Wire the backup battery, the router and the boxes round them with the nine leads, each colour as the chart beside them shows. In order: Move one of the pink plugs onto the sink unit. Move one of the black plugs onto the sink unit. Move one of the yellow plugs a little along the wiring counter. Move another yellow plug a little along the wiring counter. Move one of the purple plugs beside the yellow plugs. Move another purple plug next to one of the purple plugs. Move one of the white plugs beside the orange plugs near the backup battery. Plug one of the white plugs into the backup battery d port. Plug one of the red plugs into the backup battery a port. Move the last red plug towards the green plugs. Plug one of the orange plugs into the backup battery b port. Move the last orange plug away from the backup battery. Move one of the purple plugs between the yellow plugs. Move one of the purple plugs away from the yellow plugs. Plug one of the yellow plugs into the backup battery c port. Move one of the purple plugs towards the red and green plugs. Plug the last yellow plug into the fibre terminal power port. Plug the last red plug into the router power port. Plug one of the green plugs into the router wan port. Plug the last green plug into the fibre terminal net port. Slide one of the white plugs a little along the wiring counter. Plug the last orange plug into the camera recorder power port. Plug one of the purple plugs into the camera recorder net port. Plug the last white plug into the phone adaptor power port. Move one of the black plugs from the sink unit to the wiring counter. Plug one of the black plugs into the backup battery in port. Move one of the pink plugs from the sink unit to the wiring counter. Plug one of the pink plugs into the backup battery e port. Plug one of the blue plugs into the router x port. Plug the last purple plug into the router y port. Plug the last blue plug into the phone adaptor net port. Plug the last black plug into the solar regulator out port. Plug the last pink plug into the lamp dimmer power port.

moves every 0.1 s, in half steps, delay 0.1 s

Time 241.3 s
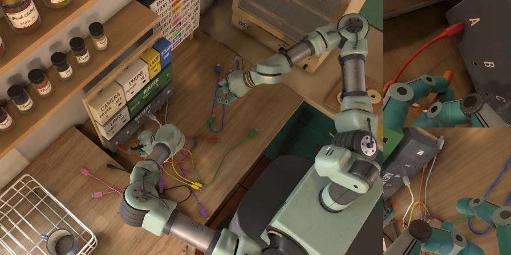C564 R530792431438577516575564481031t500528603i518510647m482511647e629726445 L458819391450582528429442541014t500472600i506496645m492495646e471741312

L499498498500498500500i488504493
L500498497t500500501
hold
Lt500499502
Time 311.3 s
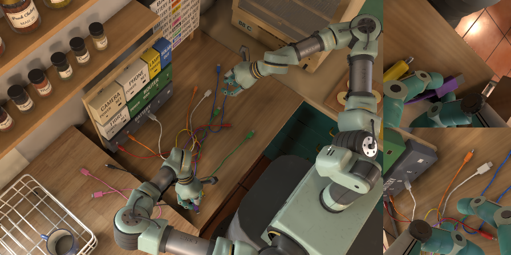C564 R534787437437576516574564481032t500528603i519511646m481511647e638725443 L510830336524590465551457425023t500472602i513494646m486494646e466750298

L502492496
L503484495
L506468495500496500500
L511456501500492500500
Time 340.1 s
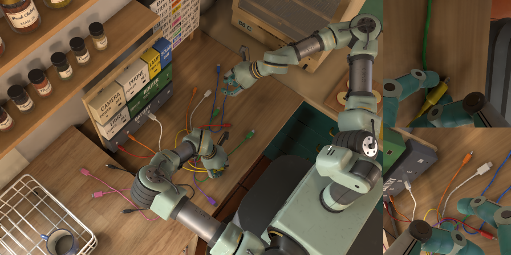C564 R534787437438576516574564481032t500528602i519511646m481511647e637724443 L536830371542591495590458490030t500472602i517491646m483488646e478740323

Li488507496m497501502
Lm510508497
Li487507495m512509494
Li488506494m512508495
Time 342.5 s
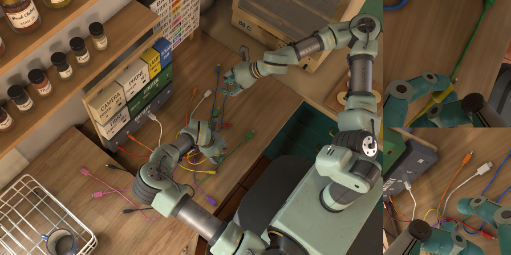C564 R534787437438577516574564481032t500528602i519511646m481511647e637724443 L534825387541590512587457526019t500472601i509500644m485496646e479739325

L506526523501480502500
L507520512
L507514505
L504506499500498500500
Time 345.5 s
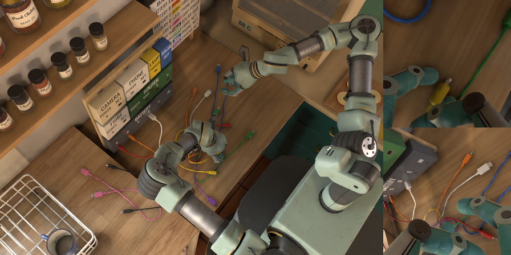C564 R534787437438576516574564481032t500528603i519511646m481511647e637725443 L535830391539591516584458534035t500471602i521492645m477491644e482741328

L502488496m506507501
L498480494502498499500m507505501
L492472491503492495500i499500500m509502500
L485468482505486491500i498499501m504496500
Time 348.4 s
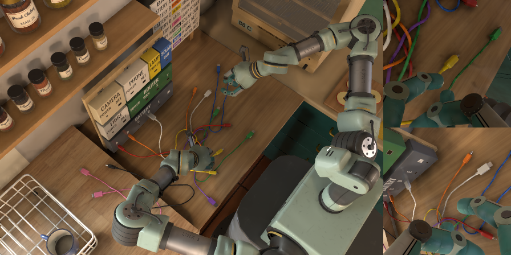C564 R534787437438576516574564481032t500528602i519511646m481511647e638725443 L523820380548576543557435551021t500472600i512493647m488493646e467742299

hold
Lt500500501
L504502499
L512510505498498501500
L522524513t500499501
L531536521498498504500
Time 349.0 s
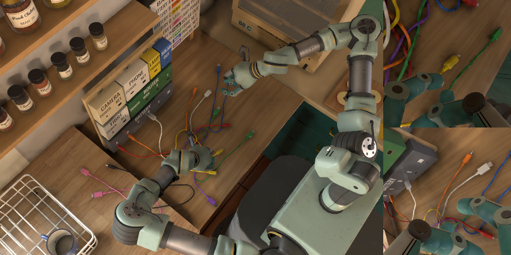C564 R534787436438576516574564481032t500528603i519511646m481511647e638725443 L525822381548577543557436551021t500472602i512493647m488493646e467742302

L534542521t500500498
L527542517
L519536510498498501500
L512524505
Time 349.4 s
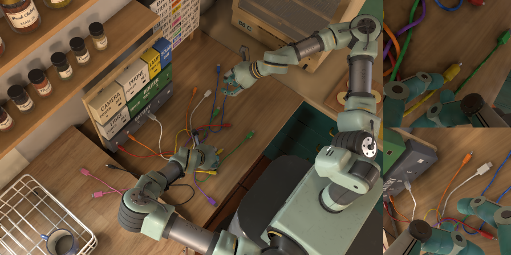C564 R534787437438576516574564481032t500528602i519511646m481511647e638725443 L529829385547578542558437552021t500472600i512493647m488493646e470745309

L508512504
L506504500t500500501
Lt500500502i501498501m499498501
Li502496502m498497502
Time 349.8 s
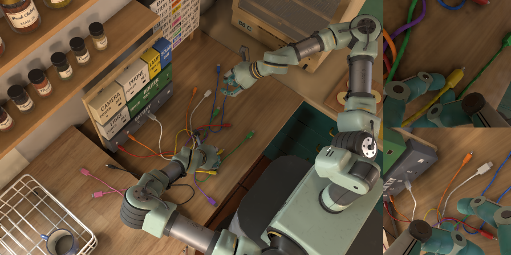C564 R534787436438576516574564481032t500528603i519511646m481511647e637725443 L530830385546578542557437553019t500472601i511495646m489495646e471745311

Lt500500502i503495502m498496503
Li503493503m497495504
L503502497t500500498i492502497m509503498
Li486505493m514505493
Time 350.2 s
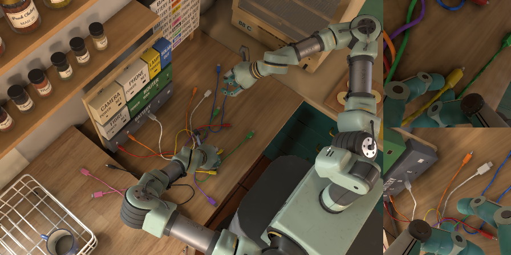C564 R534787436438576516574564481032t500528602i519511646m481511647e637725443 L530830385546578542558437552019t500472602i511494646m490495647e471745311

Lm513505493
Li488503494m511502494
Li489501495m511500495
hold
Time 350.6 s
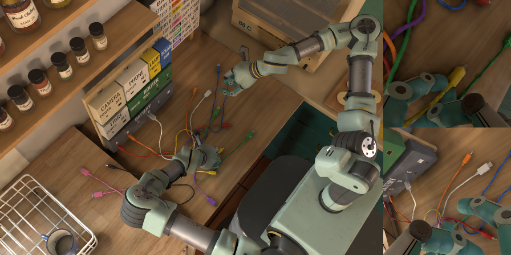C564 R534787437438577516574564481032t500528602i519511646m481511647e638725443 L530831386546578542558437553015t500472600i509497645m492498645e471745311

Lt500500501
hold
hold
hold
hold
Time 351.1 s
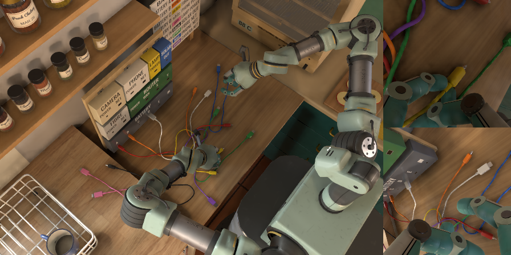C564 R534787437438576516574564481032t500528603i519511646m481511647e638725443 L530831386546578542558437553015t500472601i509497645m492497645e471745311

hold
L503490497
L504482499
L502466506500496500500e501478502
L499454514502492499500e504464505
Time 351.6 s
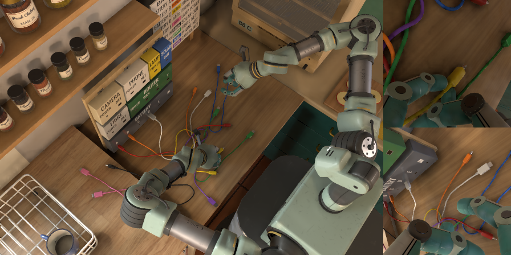C564 R534787437438576516574564481032t500528602i519511646m481511647e638725443 L530829386546578542557437553015t500472601i509496645m492497646e471744311

L487444532502480499500e508452509
L479444546502470499500e512452514
L466446560502460499500e513458515
L459450566504454499500e510470512
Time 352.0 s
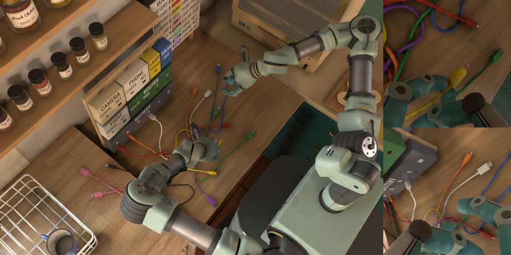C564 R534787437438577516574564481032t500528602i519511646m481511647e637725443 L527820393541577549549437560015t500472601i509496645m492497646e473736313

L454456560503450500500e505492509
L451464554503448500500e498508501
L449472542502446499500e496520498
L446478538503446500500
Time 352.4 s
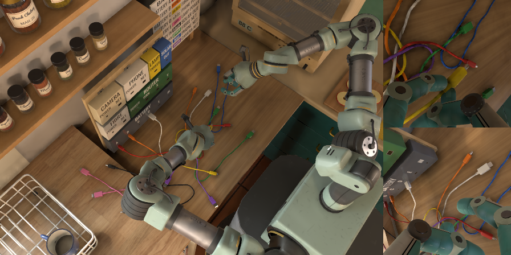C564 R534787437437576516574564481032t500528602i519511646m481511647e637724443 L519814402526577559531436570015t500472601i509496645m492497646e473736314

L444482529501446502500
L442484525501446502500
L439486517500446500500
L439488512500448500500
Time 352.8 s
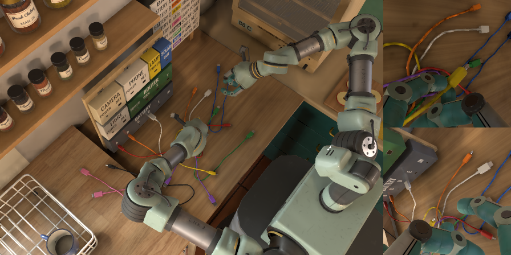C564 R534787437438576516574564481032t500528602i519511646m481511647e637725443 L509812407508577564509436576015t500472601i509496645m492497646e472739313

L439492505500448500500
L438494500501448502500
L437498493501448502500e502506506
L437500490501448502500e502506506
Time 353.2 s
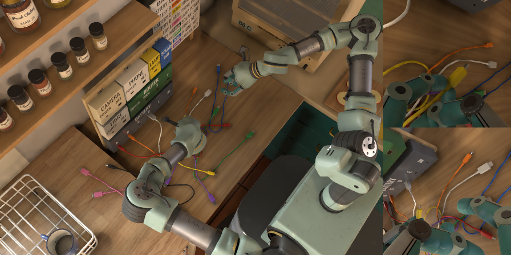C564 R534787437438576516574564481032t500528603i519511646m481511647e637725443 L498811408489577563487436576015t500472601i509496645m492497646e472741313

L436504486500448500500e504502507
L437508485500448500500
L433512483497448500500
L429516484496448498500
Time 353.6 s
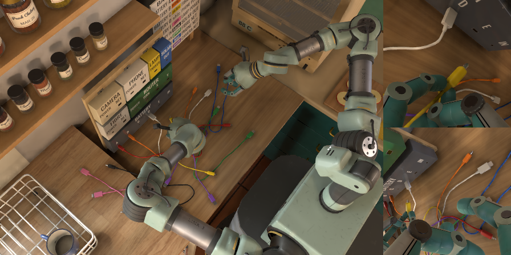C564 R534787437438576516574564481032t500528602i519511646m481511647e637725443 L487813406472577558466436569015t500472601i509496645m492497646e473741314

L422522485493448498500
L420528486493450495500
L423528486493454495500
L430528488493460495500
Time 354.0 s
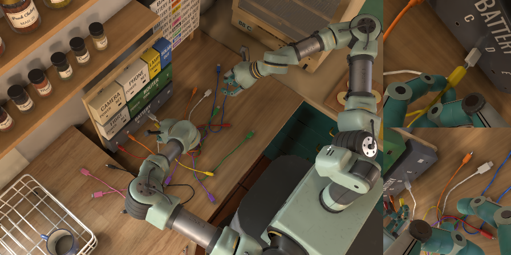C564 R534787437438576516574564481032t500528603i519511646m481511647e637725443 L474817404460580545447440559015t500472601i508496645m492497646e474744317

L448522491493470495500
L464514494496480495500
L481506495499488498500
L492500496
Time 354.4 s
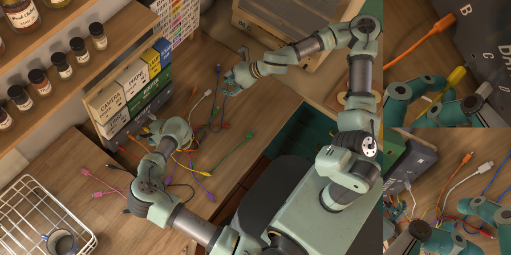C564 R534787437438576516574564481032t500528602i519511646m481511647e637725443 L467821403456582537437443553015t500472601i508496645m492497646e474746318

hold
hold
hold
L497498500503504503500
L494500502505508506500
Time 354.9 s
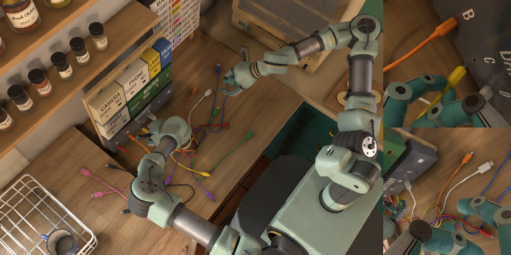C564 R534787437438576516574564481032t500528602i519511646m481511647e637725443 L467821403455582537437442552015t500472601i508496645m492497646e475746318

L491502505508510509500
L491502505511510509500
hold
L497500500
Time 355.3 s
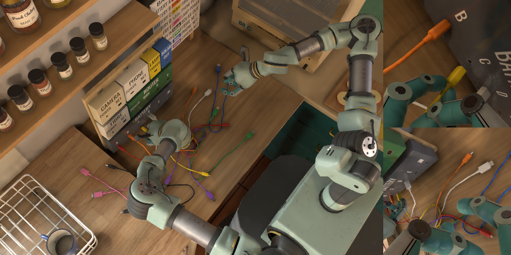C564 R534787437438576516574564481032t500528603i519511646m481511647e637725443 L465821404454578543443437552015t500472601i508496645m492497646e474748317

hold
hold
hold
L497498500503504503500
L496500501504506505500
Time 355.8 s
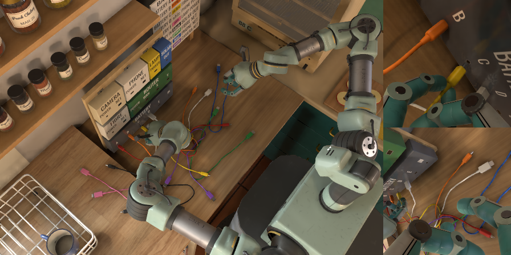C564 R534787437438576516574564481032t500528602i519511646m481511647e637725443 L465822404453577543443436552015t500472601i508496645m492497646e474748316

L494502502
L494504505
L494502505
L495498504
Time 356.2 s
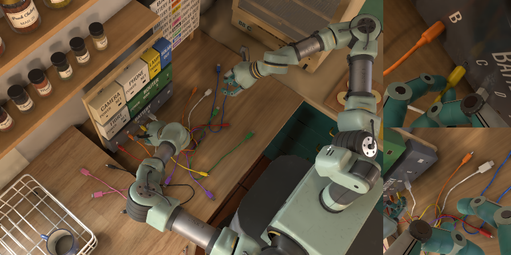C564 R534787437438576516574564481032t500528603i519511646m481511647e637725443 L464822405453575546446434553015t500472601i508496645m492497646e474750316

hold
hold
L496496498
hold
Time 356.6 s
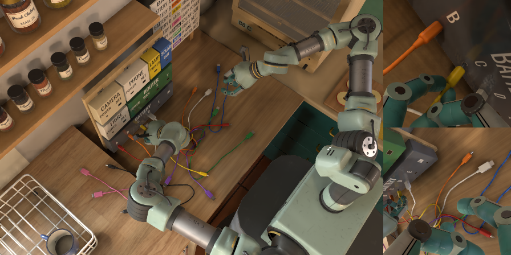C564 R534787437437576516574564481032t500528602i519511646m481511647e637725443 L464822406453576546446435553015t500472601i508495645m492497646e474750316

hold
hold
L496496498
L493494501
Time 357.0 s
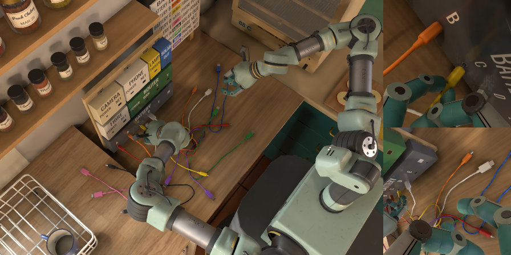C564 R534787437438576516574564481032t500528602i519511646m481511647e637725443 L464822406453576546446435553015t500472601i508495645m492496646e474750316

L488492505e505492509
L484490509e505496509
L481488511
L478488514
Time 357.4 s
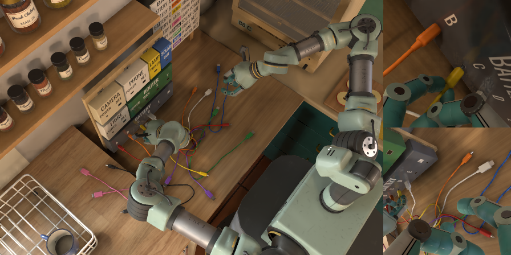C564 R534787436437576516574565481032t500528603i519511646m481511647e637724443 L463822407453576546446435553017t500472601i508492646m491494646e474749317

L474488516t500500499
L473488518t500501500i490507494m511506494
L473490518t500500501i491510495m511508494
L478492514i491510494m511509494
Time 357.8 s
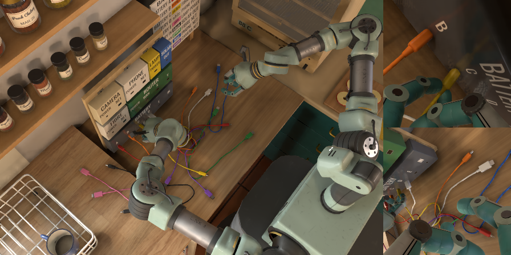C564 R534787436437576516574565481032t500528602i519511646m481511647e637725443 L461821408454576545445435553021t500472600i508488646m491489647e474749318

Lt500499502i490510494m509507495
Li491509495
L488496505
L497500497
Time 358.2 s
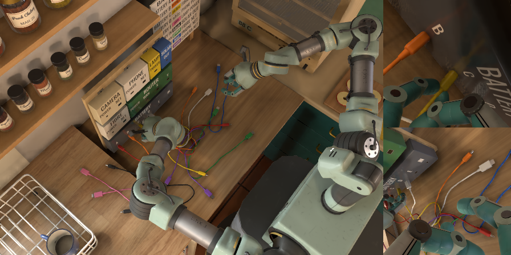C564 R534787436437576516574565481032t500528603i519511646m481511647e637725443 L461821408454577545445436553025t500471603i508485646m491487647e475749318

L507504489
L513504484
L511502485t500501498
Li491505495m510503495
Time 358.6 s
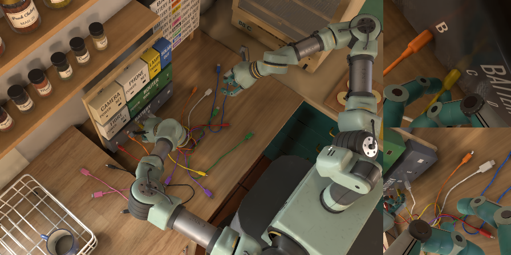C564 R534787437438577516574564481032t500528602i519511646m481511647e637725444 L462822407453576546446435553019t500471603i508491646m491493646e474749317

Lt500500499
L505496493t500500501
Li491503496m510501496
Lt500500501i491503495
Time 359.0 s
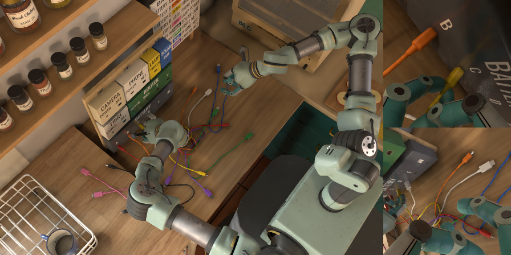C564 R534787437438577516574564481032t500528603i519511646m481511647e637725443 L462822407453575546446434553017t500472602i508493646m491494646e474749317

Lt500500498i506496500m497498500
Lm495497500
Li506494499m494495499
Li503497500m497497500
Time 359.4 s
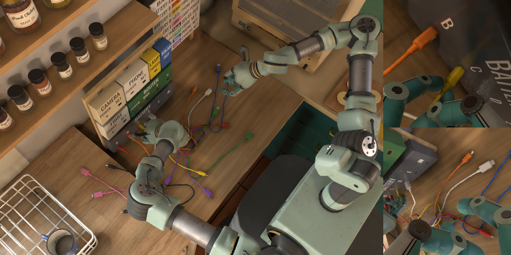C564 R534787437438576516574564481032t500528602i519511646m481511647e637725443 L462822407453575546446434553022t500472600i512491645m488493646e474749317

Li500501501m500500501
Lt500500501i498504502m502502501
hold
Lt500500502
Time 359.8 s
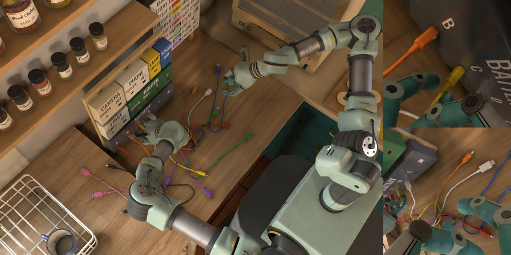C564 R534787437438576516574564481032t500528602i519511646m481511647e637725443 L462822407453575546446434553024t500472600i513491646m487492646e474749317

Lt500500502
hold
hold
R494498484499494498500 L503488495
R487500469500488497500 L507478489t500500499
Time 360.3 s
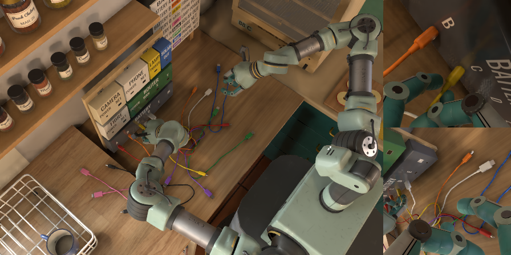C564 R534787437438576516574564481032t500528603i519511646m481511647e637725443 L462822407453575546446434553021t500472603i512493647m488493646e474749317

R472506442499478493500 L515462480499502498500t500500498
R462514420499468490500 L520452468497506497500
R453526401500460487500e410482502 L521450454496516498500
R450538393500456487500e397486498 L521458441496526498500
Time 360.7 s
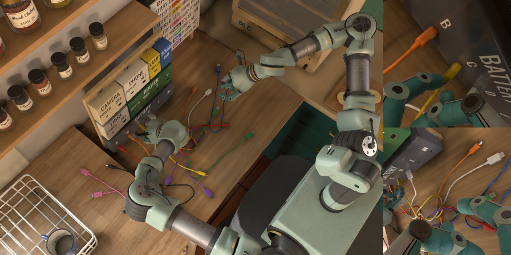C564 R530789428439579508578561490032t500528602i519511646m481511647e628722444 L465816404454576546446435554021t500472601i512493647m488493646e472744313

R448548392500452487500 L517468431496538498500t500500501e467466418
R450560393501452486500 L515480422497544497500t500500502
R452570399501452486500 L514486417496550495500
R457578408503452485500 L514490417496552495500
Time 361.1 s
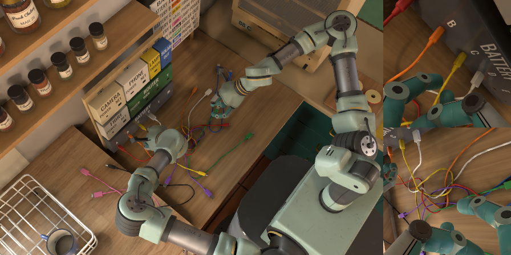C564 R522797411445583493583555511032t500528603i519511646m481511647e611722443 L468812393465577552458437565021t500472602i512493647m488493646e466739298

R461582423503456487500 L514492417496552498500t500500498
R468580440504460489500 L514494417496552498500t500501497
R479568460504470492500e429530487 L516496416496552498500e490480407
R488548476502478496500e451522489 L514498417496552498500e494474411
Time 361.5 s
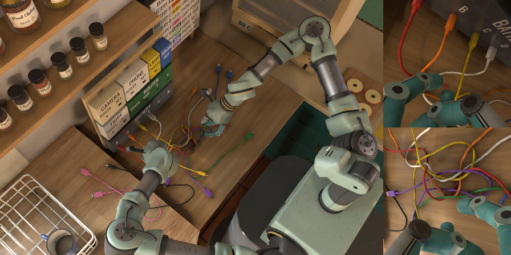C564 R516810399455587482581549532032t500528602i519511646m481511647e595727441 L470811381482579558477439576021t500472600i512493647m488493646e463737281

R495526488 L514500417496552498500e500470422
R500510494500494500500 L516502419496552498500t500500501e501482423
L517504421496552498500t500499502e502500428
L517508421497552500500t500499502e502520425
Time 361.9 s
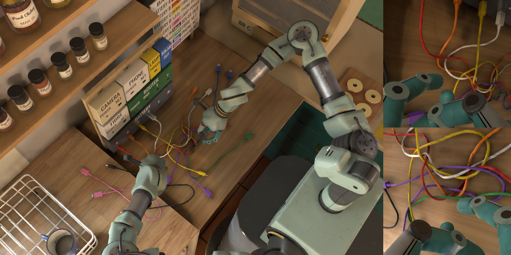C564 R514815396457588479579547538032t500528602i519511646m481511647e592728440 L473811367499581559500441581021t500473600i512493647m488493646e463734268

L518514422497552500500t500499502e503528432
L518520425497552500500
L518528435496552501500t500500499
L517534446496548501500t500501498
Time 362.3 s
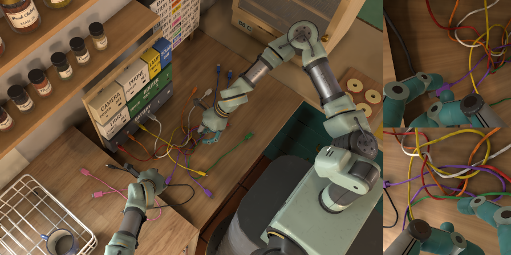C564 R514815396458588479579547539032t500528603i519511646m481511647e592728440 L475814355515582556522442579021t500472602i512493647m488493646e464738257

R503498500 L516534463496540501500
L513528476497530500500
L508518488
hold
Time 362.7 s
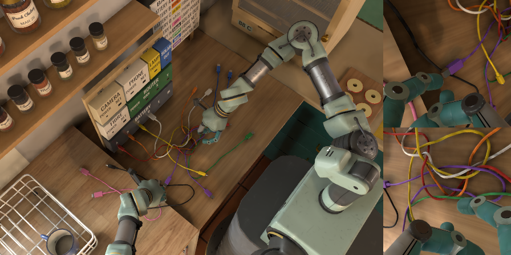C564 R514815397458588479579547539032t500528602i519511646m481511647e592728440 L478820349526583550539444573020t500472600i512494647m488493646e464741255

Lt500499501
Lt500499502i501496501
L503500497500500500500i501494501
Li501492501
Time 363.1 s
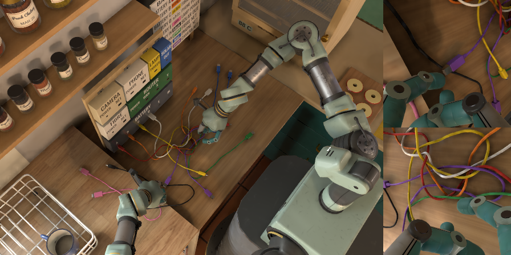C564 R514815397458588479579547539032t500528603i519511646m481511647e592728440 L478820349527583549540444572020t500472602i512495646m488493646e464742256

Lt500501498i501490501
Li501489501
R503498500 Li501488502
Lt500500499i501488502
